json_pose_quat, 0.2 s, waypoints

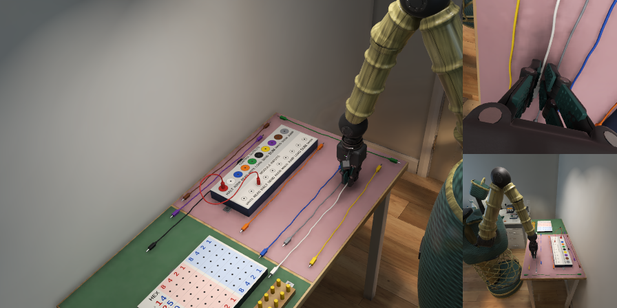R 467 -312 39, -1 -5 -100, 97 -26 1, 10. Base. Camera 189 974 1270, 37 -67 -65, -90 -42 -9
{"arm": {"position": [0.467, -0.312, 0.039], "rotation": [0.017, 0.793, 0.609, -0.017], "gripper": 0.010}, "base": [0.000, 0.000, 0.000]}

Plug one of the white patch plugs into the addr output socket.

{"arm": {"position": [0.484, -0.306, 0.077], "rotation": [-0.009, 0.790, 0.612, 0.021], "gripper": 0.000}}
